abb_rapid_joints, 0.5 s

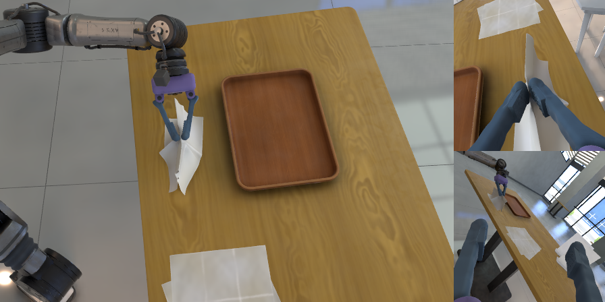R joints 24 31 -6 112 -67 75 -72, 440 -141 1023, 4 100 -7, 92 -1 40, 100. L joints -33 43 47 103 -76 79 -67, 343 508 829, 57 -58 -58, -71 -70 0, 2. Torso joints 162. Camera 787 62 1769, -31 42 -85, 81 59 0
T_ROB_R: MoveAbsJ [24.3,31.0,-6.0,112.0,-67.1,74.9,-71.8], vmax, fine, tool0;
T_ROB_R: g_MoveTo 100.0;
T_ROB_L: MoveAbsJ [-32.6,43.2,47.5,103.2,-76.4,79.2,-67.1], vmax, fine, tool0;
T_ROB_L: g_MoveTo 1.7;
Set_torso [162.2];

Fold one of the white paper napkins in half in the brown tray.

T_ROB_L: g_MoveTo 4.5;
